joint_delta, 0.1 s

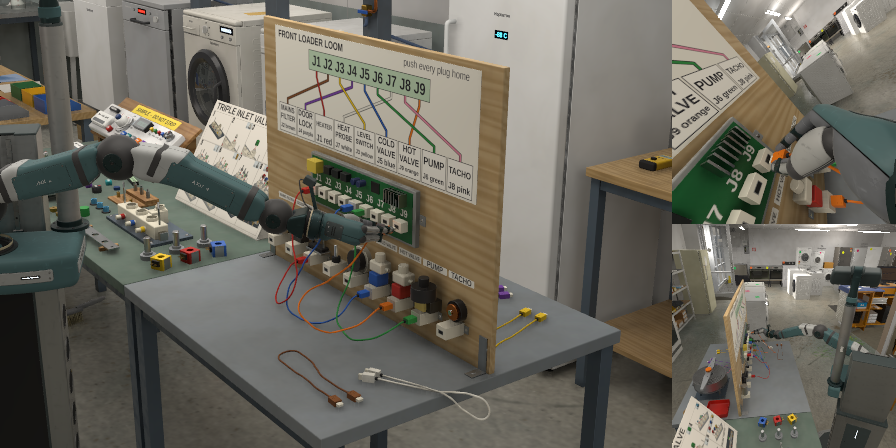R joints -76 65 52 -15 89, 248 870 259, -39 91 -16, 92 37 -11, 5, tips 10 32 125, 16 58 127, 6 45 62. Torso joints 668. Base. Camera 2287 461 995, -93 14 -33, 15 99 -1

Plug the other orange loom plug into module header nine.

R502488522490500495t506518495i503480493m500500500 B500500500
